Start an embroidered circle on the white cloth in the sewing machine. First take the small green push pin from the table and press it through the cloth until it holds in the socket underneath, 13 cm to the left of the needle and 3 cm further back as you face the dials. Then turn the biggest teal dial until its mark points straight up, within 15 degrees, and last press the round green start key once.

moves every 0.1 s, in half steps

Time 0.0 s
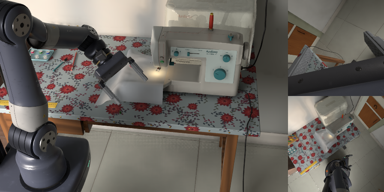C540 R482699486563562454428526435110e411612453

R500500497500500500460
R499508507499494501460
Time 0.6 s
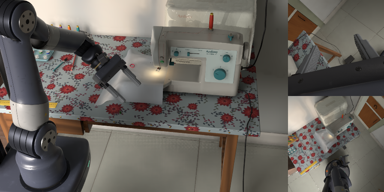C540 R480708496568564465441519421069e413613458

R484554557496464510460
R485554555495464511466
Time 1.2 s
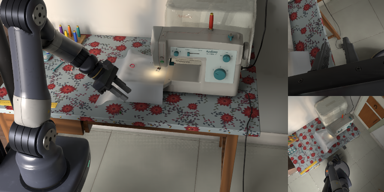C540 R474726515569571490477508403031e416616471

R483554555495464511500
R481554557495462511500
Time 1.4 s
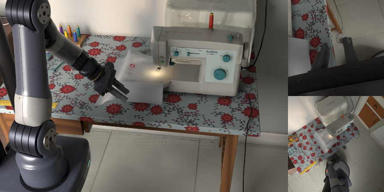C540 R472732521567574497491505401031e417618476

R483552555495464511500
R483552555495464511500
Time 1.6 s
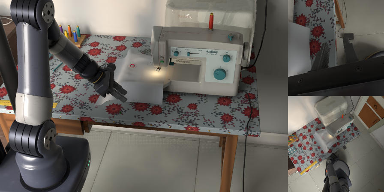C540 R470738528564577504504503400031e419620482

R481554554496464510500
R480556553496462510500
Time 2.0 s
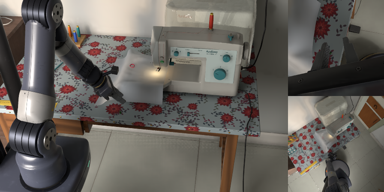C540 R466751539554582518532500405031e422626492

R482560541496466510500
R486554534497472509500
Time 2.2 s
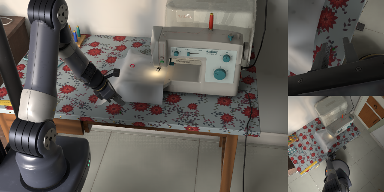C540 R464757544548585523543499410031e424629497

R491544524499480507500
R495528514499490504500
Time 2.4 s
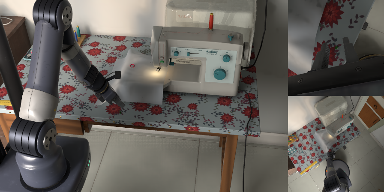C540 R463762546545586525549500413031e426633501

hold
R499500499
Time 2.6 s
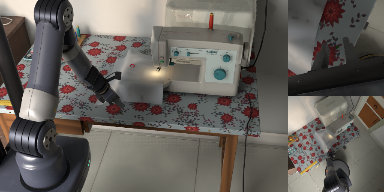C540 R463763547545586525549500413031e426634502

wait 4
R500498497
hold
R500498497
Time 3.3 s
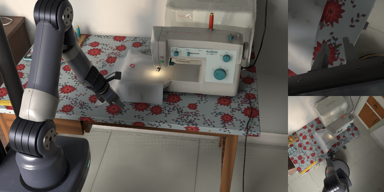C540 R463762547545586525549500413031e426633502

hold
hold
R500514500
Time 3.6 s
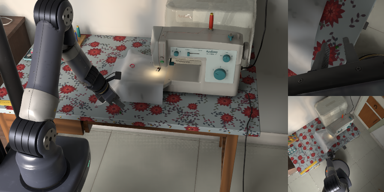C540 R463763547545586525549500413031e426633502

R497530503
R496540504
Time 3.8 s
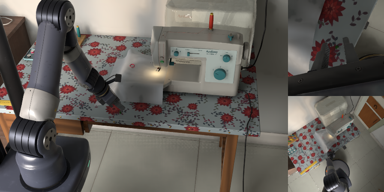C540 R463767547544586525549500413031e427636504

R496540504
R497534503
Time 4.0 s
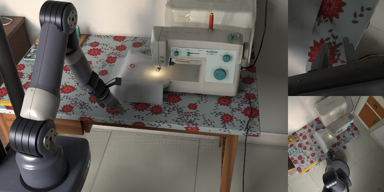C540 R462771548545586525549500413031e428639508

R499524501
R500512500
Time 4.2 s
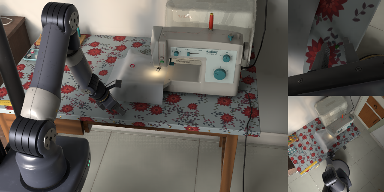C540 R462774548545586525549500413031e428642510

hold
hold
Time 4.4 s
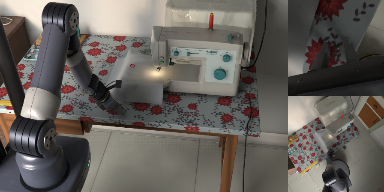C540 R462774548545586525549500413031e428642511

R500498497501498499470
hold
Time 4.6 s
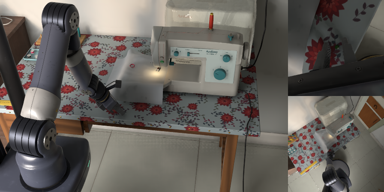C540 R462774548545586526550500413021e428642511

R499498499500500500500
hold
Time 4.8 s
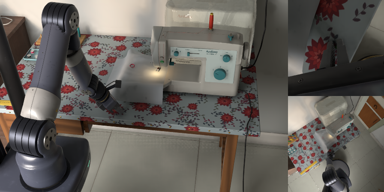C540 R462773548545586525550500413007e428642511

hold
R501500499
R501496499
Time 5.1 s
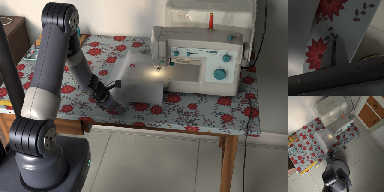C540 R462774548545586525550500413006e428642511

R503474503500498497500
R504448510500496494500
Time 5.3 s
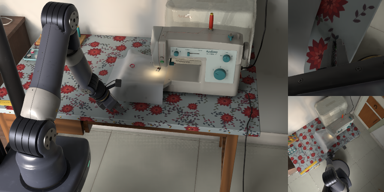C540 R463771548545585526550499413006e428640509

R505424518498492493500
R508410530498490490500
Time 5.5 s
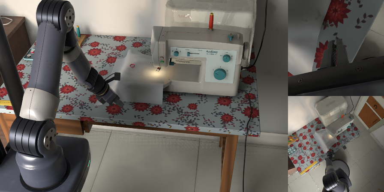C540 R463763551547584527553498415006e426635504

R512412548501490490500
R515422565500488492500
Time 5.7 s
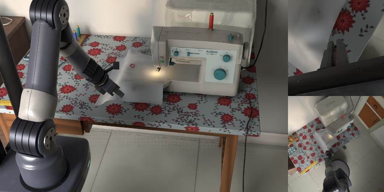C540 R465754556549582529556496417006e424631500

R518444582499488496500
R520466592496488499500
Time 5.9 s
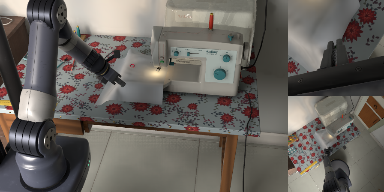C540 R467747565549582530559494420006e423631499

R522484599496486501500
R522496599496484504500
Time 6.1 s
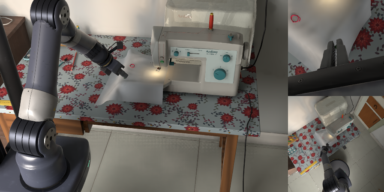C540 R469745576547583531563493423006e424634503

R523500600497482506500
R520500600499480507500
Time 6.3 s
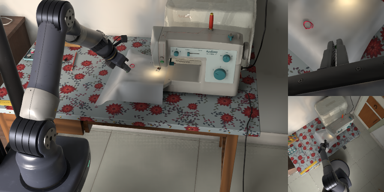C540 R471745587543584533568493427006e427639508

R519504599502478507500
R517506592503476508500
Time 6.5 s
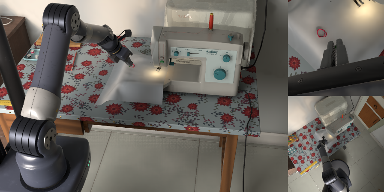C540 R474746598538585536574495433006e429645513

R514508575504480507500
R509508548504486504500
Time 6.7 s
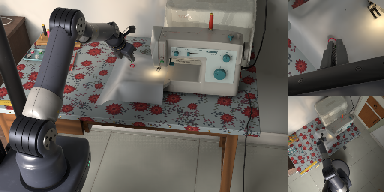C540 R475747607533586539579498438006e432650517

R505506524503492503500
hold
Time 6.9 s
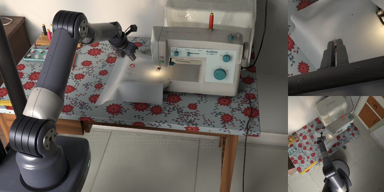C540 R476748610530586541581500441006e433653518

R499498499
hold
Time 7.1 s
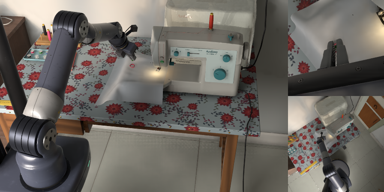C540 R476748610530586541581500441006e433653518

hold
hold
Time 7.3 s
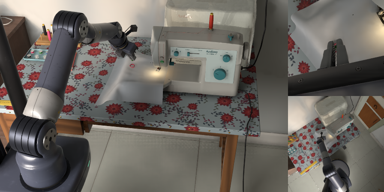C540 R476748610530586541581500441006e433653518

R496516501
R493534504
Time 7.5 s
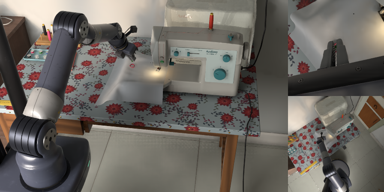C540 R475750611530586541581500441006e433654519

R493534504
R497522500
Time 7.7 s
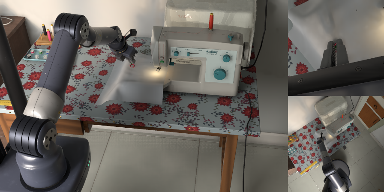C540 R475754612530586541581500441006e433656520

R500514497
R500512497
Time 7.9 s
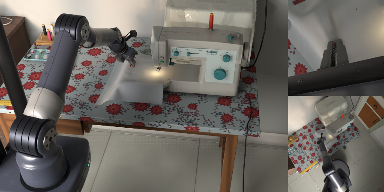C540 R475755612530586542581500441006e433657521

R499512499
R499516499
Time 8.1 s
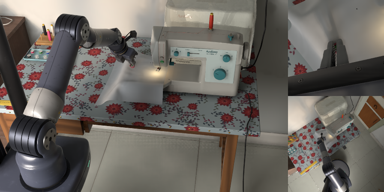C540 R475756612530586542581500441006e433657521

R500520497
R500518497
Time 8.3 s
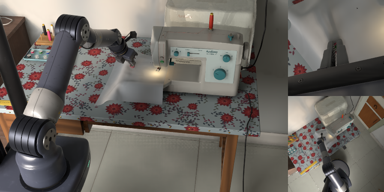C540 R475756612531585542581500441006e433658521

hold
hold
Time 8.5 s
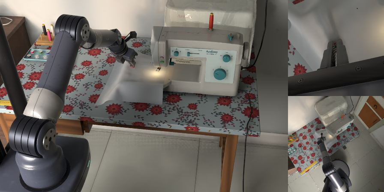C540 R475756612531585542581500441006e433658521

hold
R500510497
R500502497
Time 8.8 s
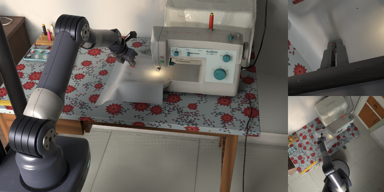C540 R475756612531585542581500441006e433658521

R500498497
R500496497
